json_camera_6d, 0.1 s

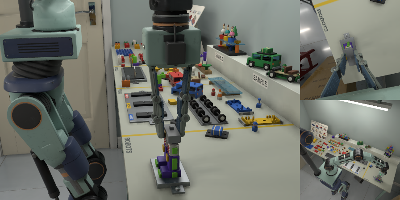R 39 48 631, 2 95 32, 99 -6 12, 26. Base. Camera 349, -1 -95 -32
{"arm": {"position": [0.039, 0.048, 0.631], "rotation": [-0.129, -0.312, 0.941, 0.991, -0.057, 0.117], "gripper": 0.026}, "base": [0.000, 0.000, 0.000]}

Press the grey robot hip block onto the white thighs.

{"arm": {"position": [0.039, 0.049, 0.632], "rotation": [-0.130, -0.312, 0.941, 0.991, -0.057, 0.117], "gripper": 0.014}, "base": [0.000, 0.000, 0.000]}
